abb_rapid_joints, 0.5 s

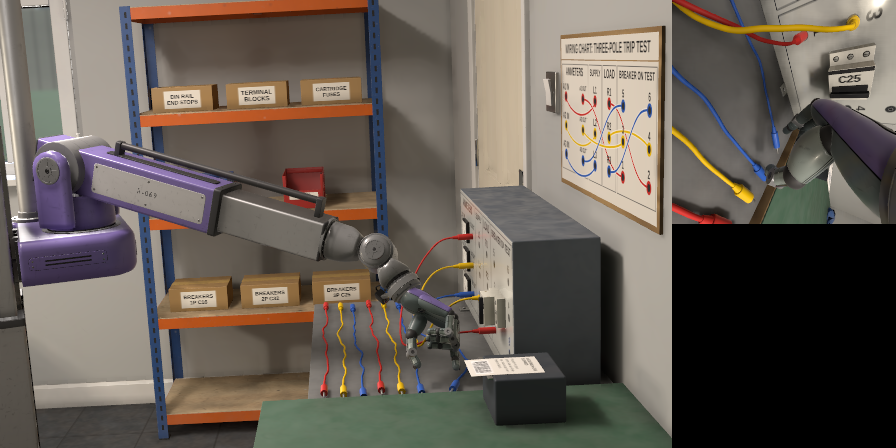R joints 40 75 196 -26 -35 -18, 604 -550 843, -28 -53 -80, 94 -33 -11, 32, tips 15 12 122, 15 83 123, 6 36 87, -8 32 78, -18 32 70. Torso joints 697. Base. Camera -71 -1974 1391, 32 93 -18, 94 -34 -5
MoveAbsJ [39.9,75.3,196.1,-26.3,-35.1,-18.3], vmax, fine, tool0;
g_MoveTo 32.0;
Set_thumb [15.2,12.5,121.7];
Set_index [14.8,82.6,123.0];
Set_middle [6.3,36.4,86.8];
Set_ring [-8.4,31.7,78.1];
Set_little [-18.2,32.3,70.0];
Set_torso [696.7];
Set_base [0.0,0.0,0.0];

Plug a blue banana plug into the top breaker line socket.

MoveAbsJ [36.8,74.6,230.9,-48.5,-42.8,10.8], vmax, fine, tool0;
g_MoveTo 13.7;
Set_thumb [15.2,24.7,121.8];
Set_index [14.9,68.7,123.1];
Set_middle [6.3,36.2,86.4];
Set_ring [-8.4,31.6,78.0];
Set_little [-17.8,32.2,70.2];
